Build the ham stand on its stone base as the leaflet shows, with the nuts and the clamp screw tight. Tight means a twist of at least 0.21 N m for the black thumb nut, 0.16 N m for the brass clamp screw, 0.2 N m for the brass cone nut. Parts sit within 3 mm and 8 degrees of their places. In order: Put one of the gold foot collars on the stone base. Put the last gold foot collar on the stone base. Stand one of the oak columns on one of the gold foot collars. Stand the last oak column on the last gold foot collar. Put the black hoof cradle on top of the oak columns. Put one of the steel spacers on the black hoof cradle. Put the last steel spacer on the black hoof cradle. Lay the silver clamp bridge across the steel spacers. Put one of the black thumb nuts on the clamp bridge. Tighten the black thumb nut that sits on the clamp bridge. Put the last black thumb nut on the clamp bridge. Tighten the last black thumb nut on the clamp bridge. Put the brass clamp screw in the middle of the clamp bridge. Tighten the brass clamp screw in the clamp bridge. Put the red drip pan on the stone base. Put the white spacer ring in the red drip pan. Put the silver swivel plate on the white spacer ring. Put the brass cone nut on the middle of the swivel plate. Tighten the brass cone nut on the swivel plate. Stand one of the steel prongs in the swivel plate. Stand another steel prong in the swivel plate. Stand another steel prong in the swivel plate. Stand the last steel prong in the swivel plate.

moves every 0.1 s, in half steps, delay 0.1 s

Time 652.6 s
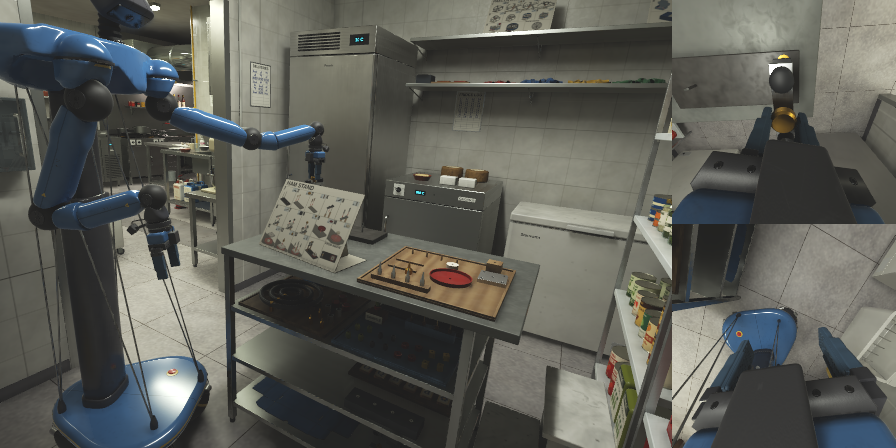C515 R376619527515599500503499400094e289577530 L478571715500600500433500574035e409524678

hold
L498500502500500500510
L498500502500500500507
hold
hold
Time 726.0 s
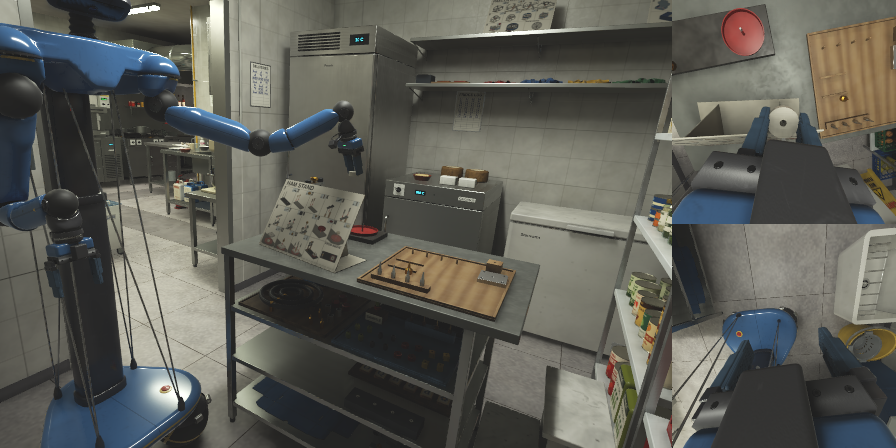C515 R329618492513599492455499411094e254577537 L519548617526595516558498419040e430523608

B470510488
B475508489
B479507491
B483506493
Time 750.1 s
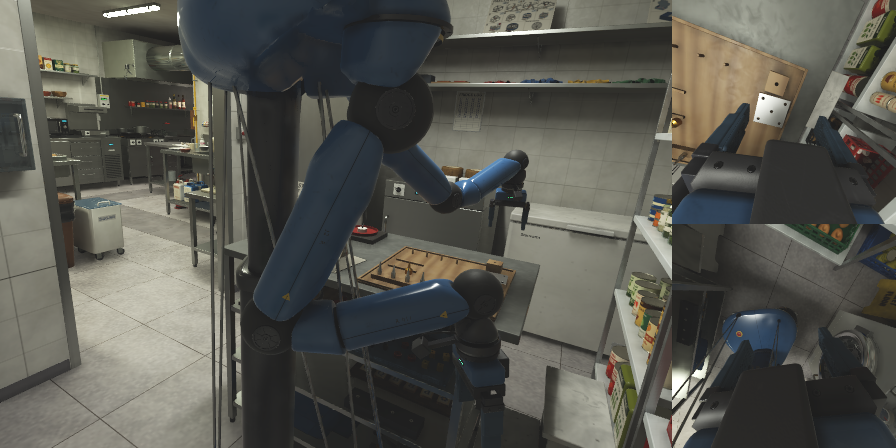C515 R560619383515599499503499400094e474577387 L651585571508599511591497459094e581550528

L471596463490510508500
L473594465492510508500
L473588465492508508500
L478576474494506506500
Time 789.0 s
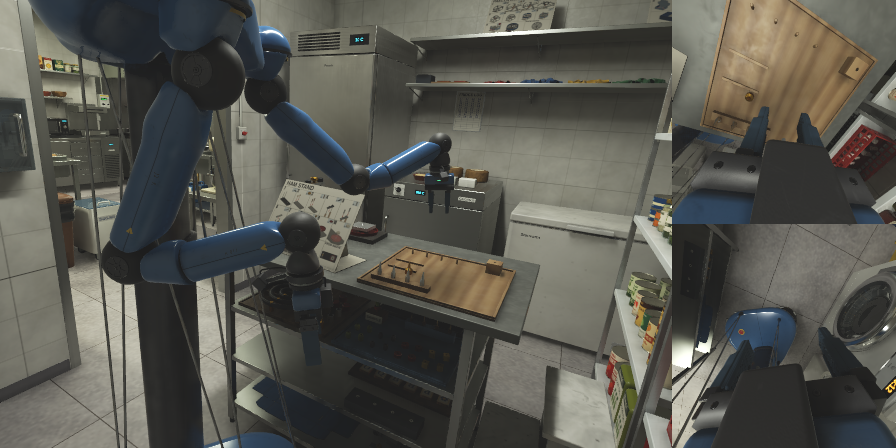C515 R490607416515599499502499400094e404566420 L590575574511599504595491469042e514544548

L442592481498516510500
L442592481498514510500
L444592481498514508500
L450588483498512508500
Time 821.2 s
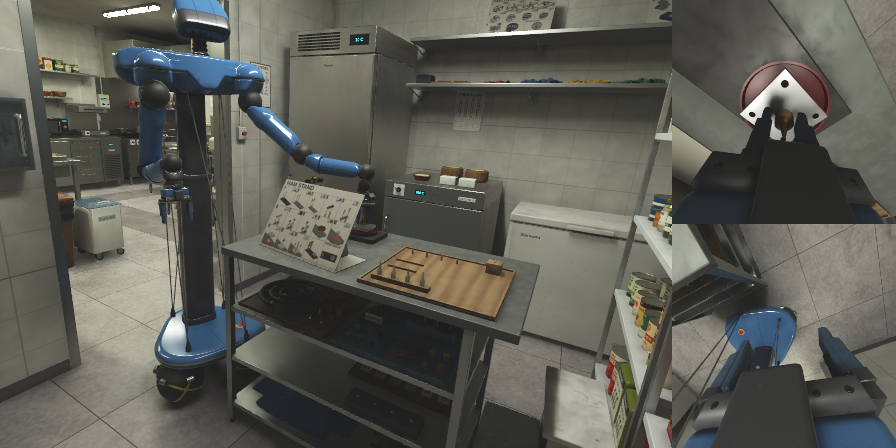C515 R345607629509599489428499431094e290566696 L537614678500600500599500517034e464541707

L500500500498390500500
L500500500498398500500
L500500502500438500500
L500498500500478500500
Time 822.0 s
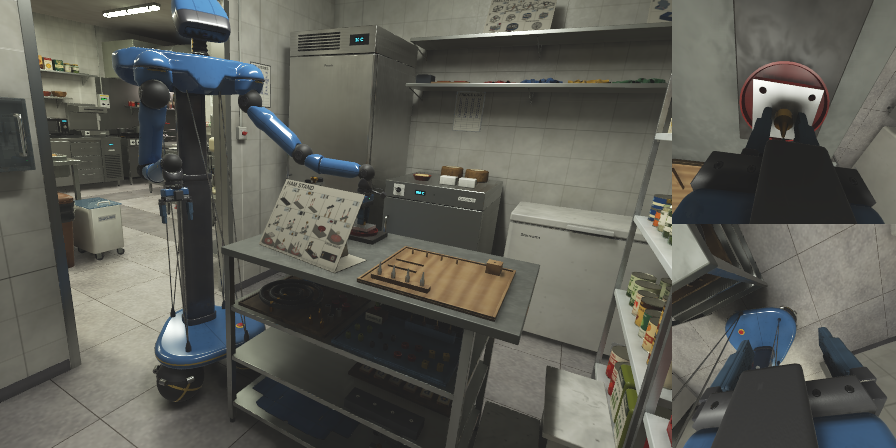C515 R345607629509599489428499431094e290566696 L537613678500600500556500583034e464541707

hold
hold
hold
hold
L500500500500508500500
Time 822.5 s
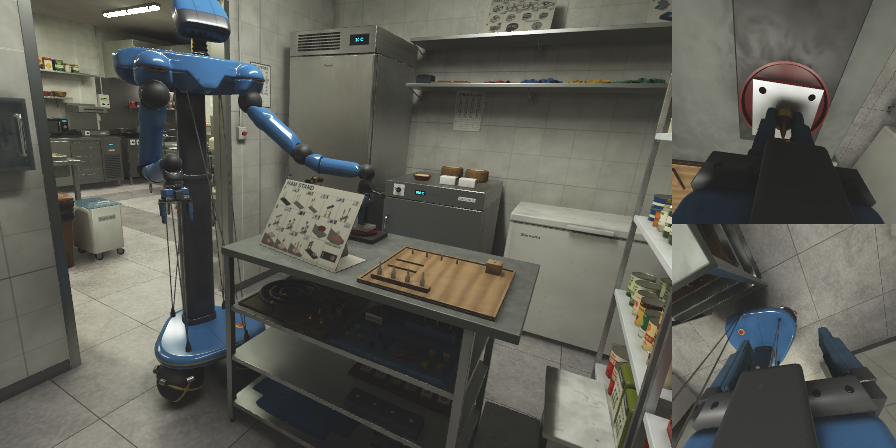C515 R345607629509599489428499431094e290566696 L537614678500600500556500583025e464541707

L500500500500546500500
L500500500500586500500
L500500500502606500500
L498500500500610500500
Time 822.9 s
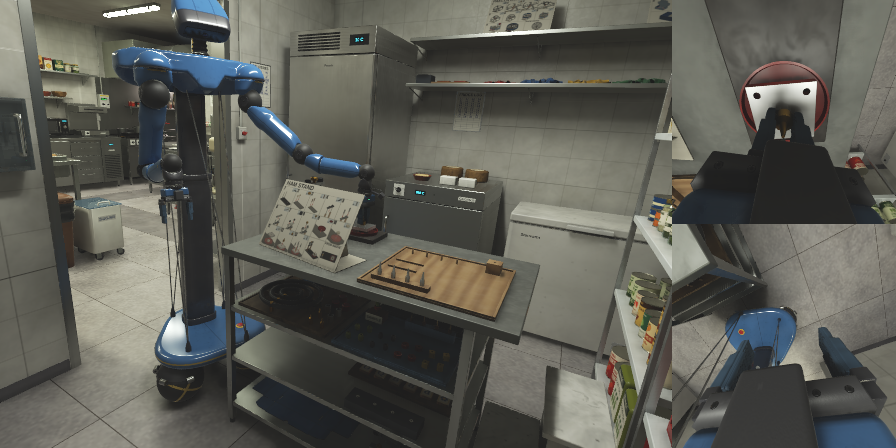C515 R345607629509599489428499431094e290566696 L537614678500600500581500559025e464540707

L498500500500610500500
L498500500500608500500
L498500500500610500500
L498500500500610500500
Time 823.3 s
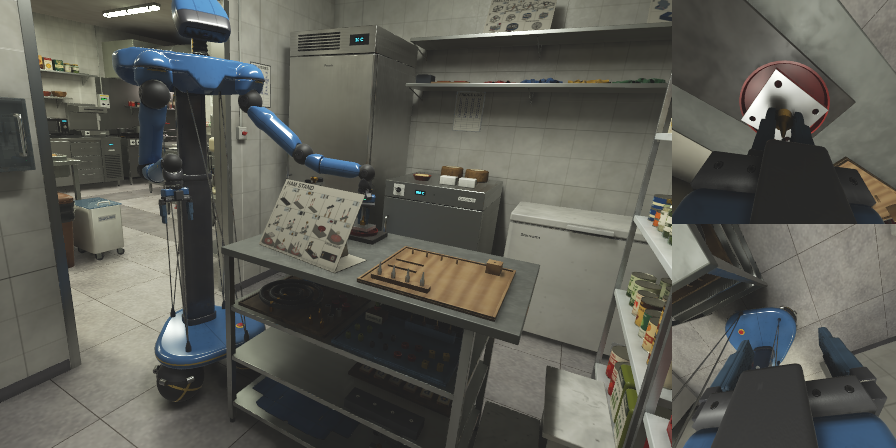C515 R345607629509599489428499431094e290566696 L537614678500600500598500480025e464540707

L498500500500610500500
L498500500500610498500
L498500500500610498500
L498500500500610500500
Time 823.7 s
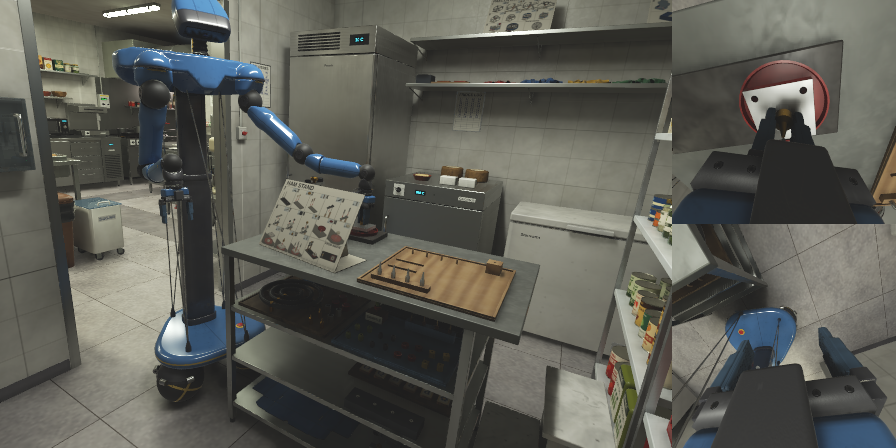C515 R345607629509599489428499431094e290566696 L537614678500600500550500414025e464540707

L498500500500610500500
L498500502500608500500
L498500502500608500500
L498500502500610500500
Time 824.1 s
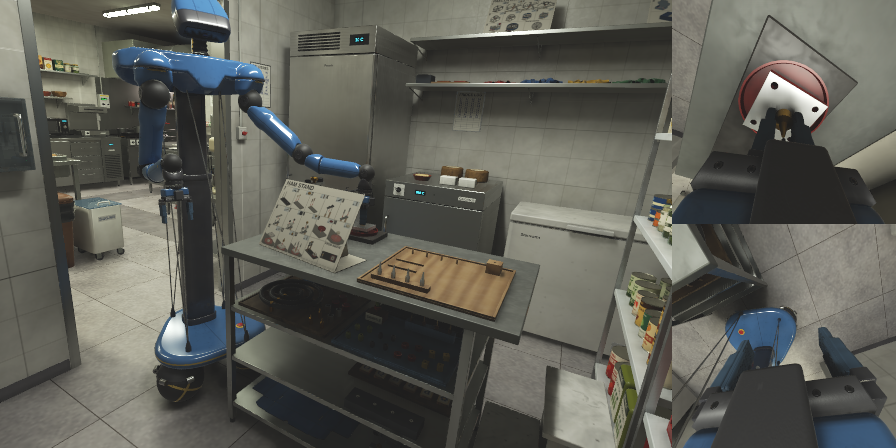C515 R345607629509599489428499431094e290566696 L537614678500600500470500405025e464541707

L498500502502610500500
L498500502502608500500
L498500502502610500500
L498500502500610500500
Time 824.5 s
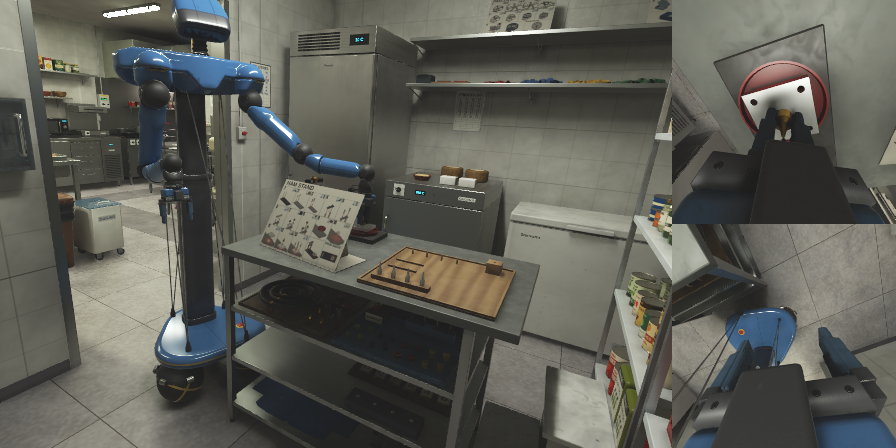C515 R345607629509599489428499431094e290566696 L537614678500600500409500458025e464540707

L498500502500610500500
L498500502500610498500
L498500502500610498500
L498500502502608498500
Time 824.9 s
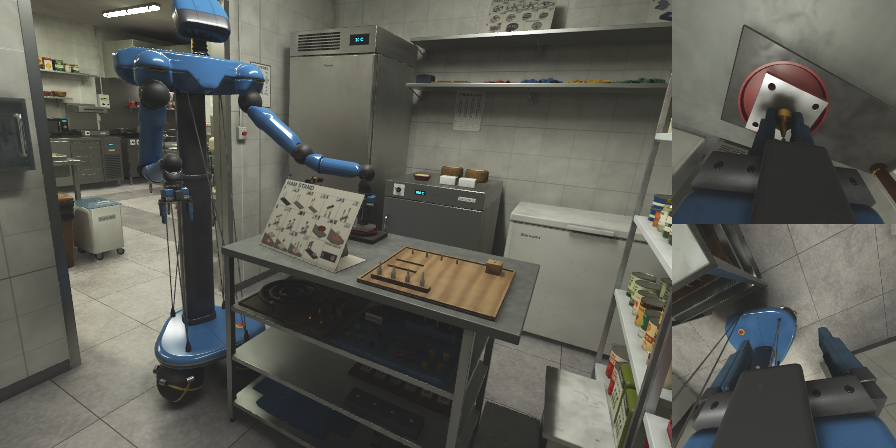C515 R345607629509599489428499431094e290566696 L537614678500600499408500540025e464540707

L498500502502610498500
L500500502500610500500
L500500502500610500500
L500500502500602500500
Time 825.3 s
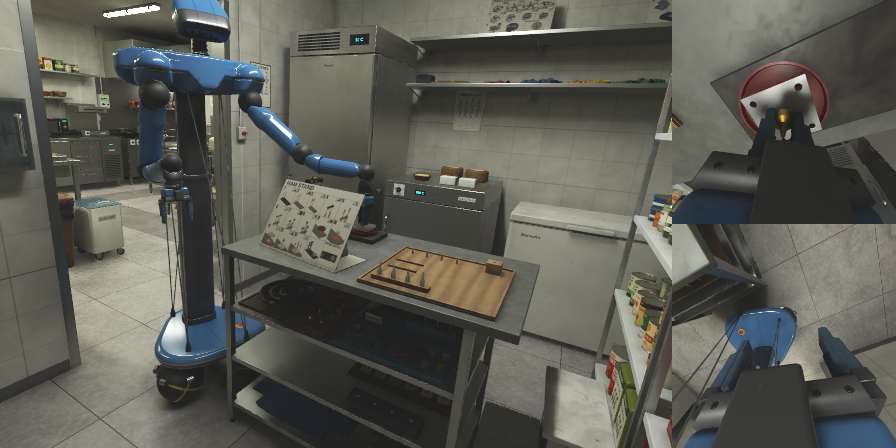C515 R345607629509599489428499431094e290566696 L537614678500600500468500595025e464540707

L500500502500564500500
hold
hold
hold
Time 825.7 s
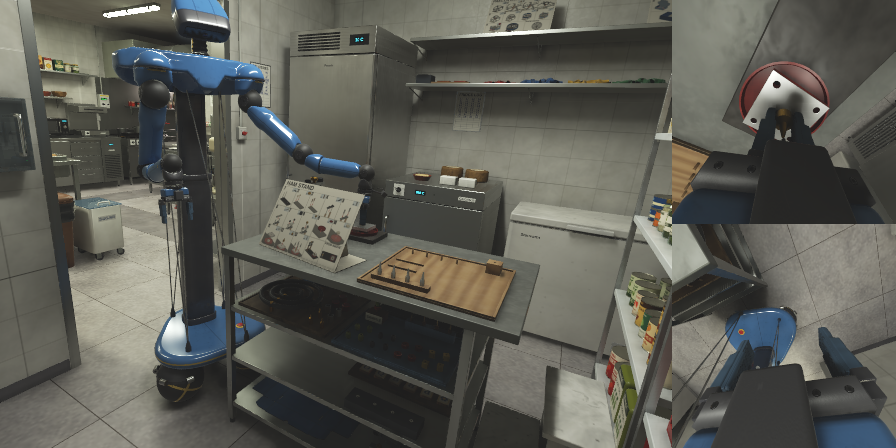C515 R345607629509599489428499431094e290566696 L537614678500600500516500599025e464540707

L500500502500500500510
L500500502500500500509
hold
hold
hold
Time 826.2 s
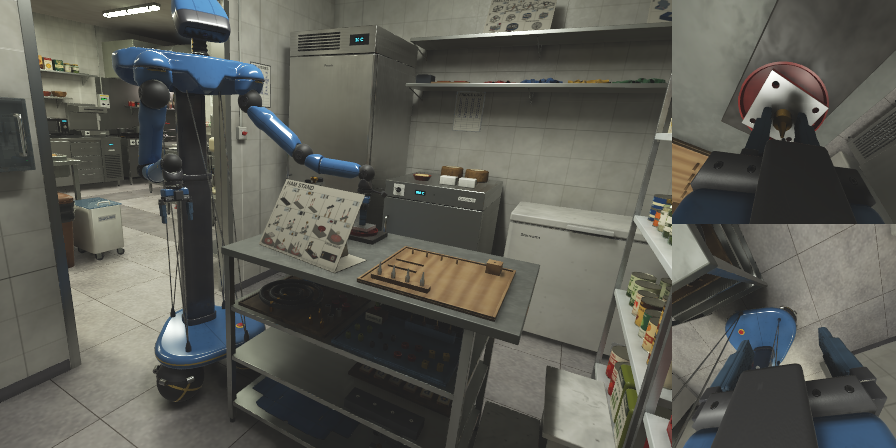C515 R345607629509599489428499431094e290566696 L537614678500600500516500599035e464540707

L500498498
L498498498500474500500
L498498498500430500500
L500500500500402500500
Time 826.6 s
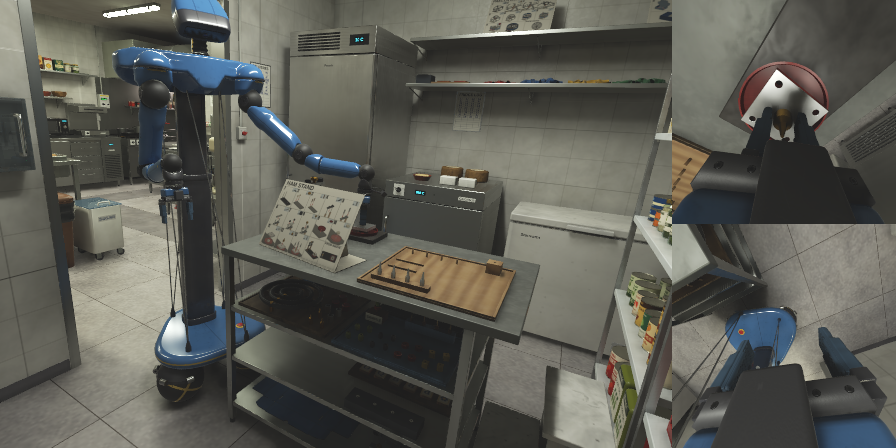C515 R345607629509599489428499431094e290566696 L537614678500600500501500600034e464541707

L500500500500392500500
L500500500500390500500
L500500500500390500500
L500500500500390500500
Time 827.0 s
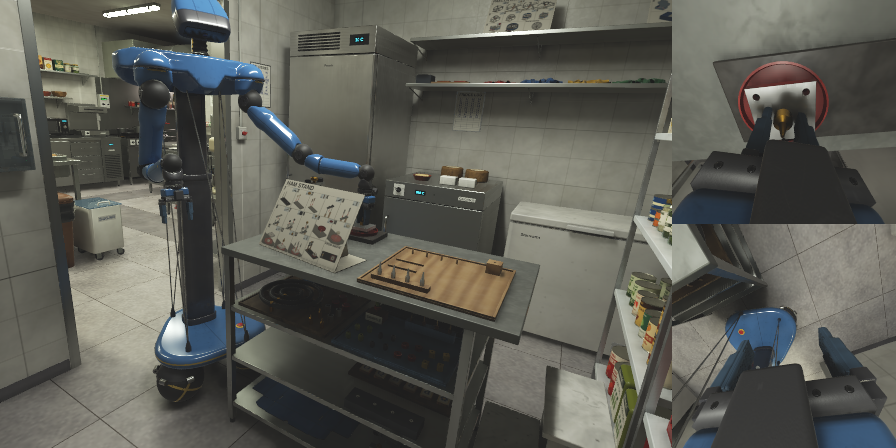C515 R345607629509599489428499431094e290566696 L537614678500600500428500569034e464541707

L500498500500392500500
L500498500500390500500
L500498500500390500500
L500500502498390500500
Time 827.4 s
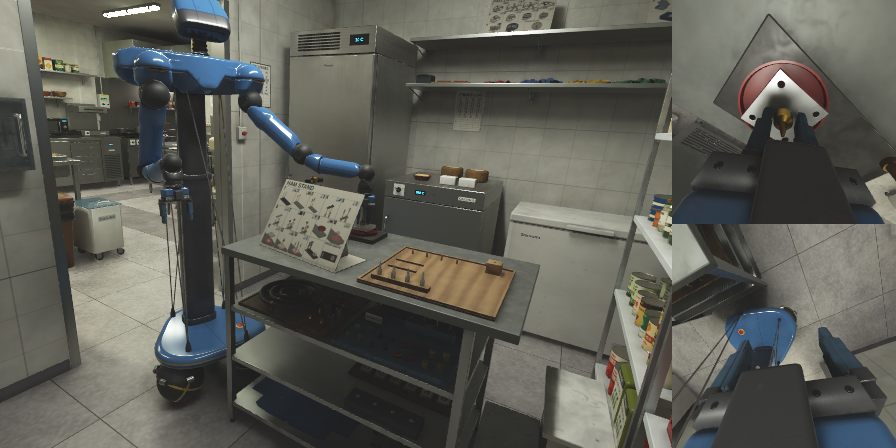C515 R345607629509599489428499431094e290566696 L537614678500600500400500493034e464541707

L500500502498390500500
L498500500500392502500
L498500500500392502500
L500500500500390500500
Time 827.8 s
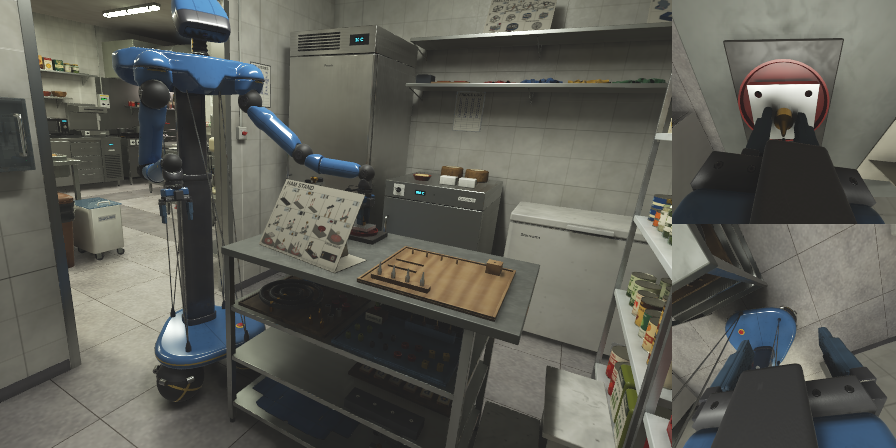C515 R345607629509599489428499431094e290566696 L537614678500600500438500421034e464541707

L500498500500390500500
L500498500500390500500
L500498500500390500500
L500500500500390500500
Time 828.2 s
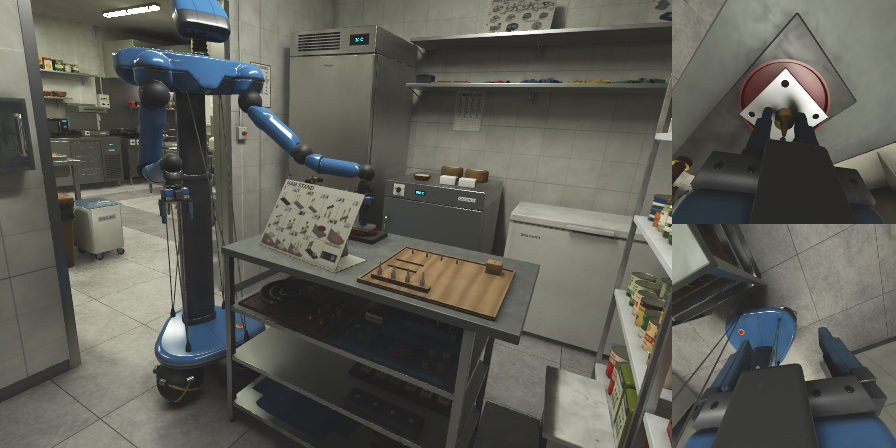C515 R345607629509599489428499431094e290566696 L537614678500600500517500402034e464540707

L500500500500390500500
L500500500500392500500
L500498500498392500500
L500498500498390500500
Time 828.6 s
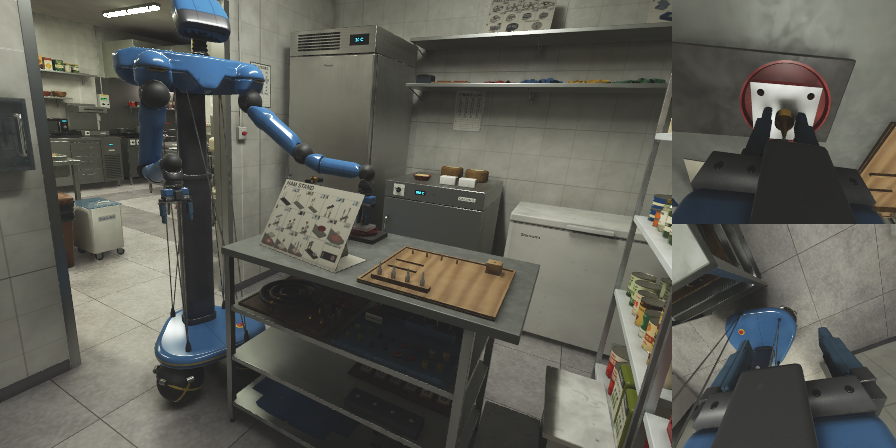C515 R345607629509599489428499431094e290566696 L537614678500600500585500447034e464540707

L500500500500390500500
L500500500500390500500
L500500500500390500500
L500500500500390500500
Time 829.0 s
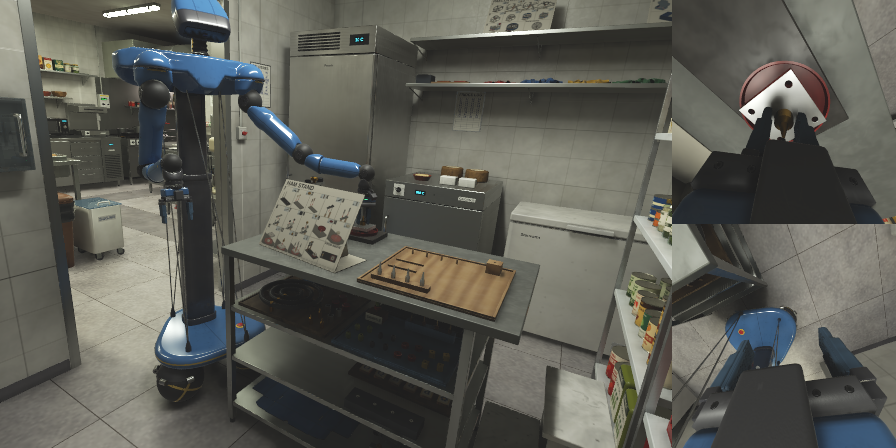C515 R345607629509599489428499431094e290566696 L537614678500600500596500527034e464540707

L500498500500390500500
L498498500500416500500
L498500500500460500500
hold
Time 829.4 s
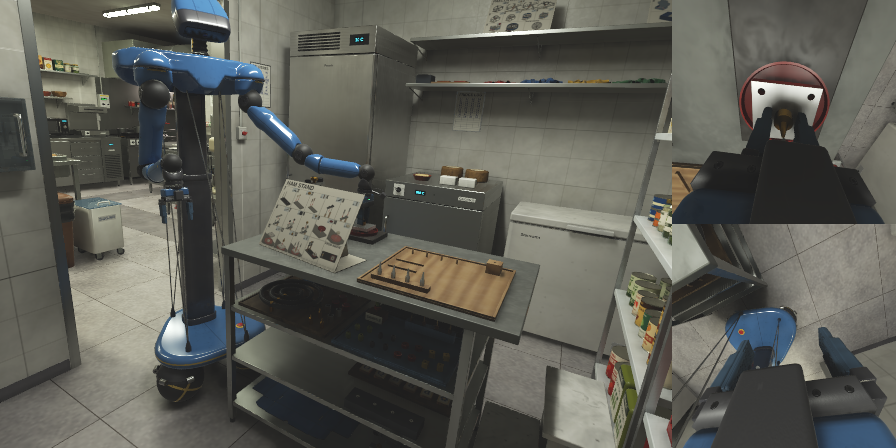C515 R345607629509599489428499431094e290566696 L537614678500600500557500582034e464541707

hold
hold
L500500500500500500466
hold
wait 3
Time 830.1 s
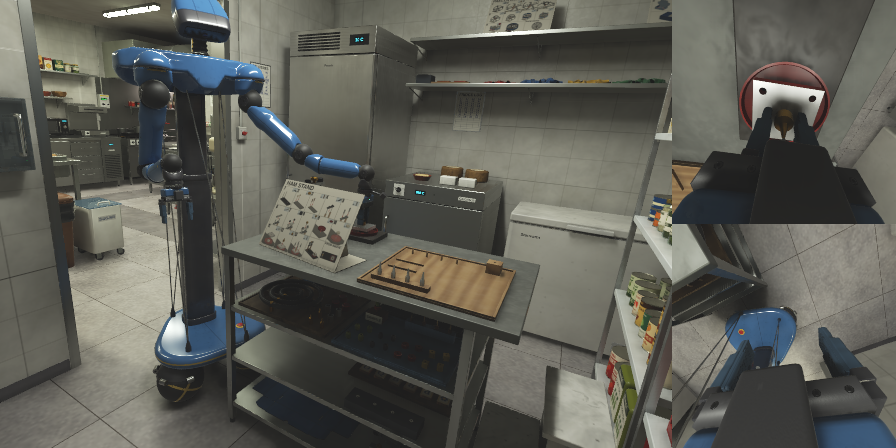C515 R345607629509599489428499431094e290566696 L537614678500600500556500583034e464541707

L500498500
hold
hold
L500498500500526500500
L500498500500570500500
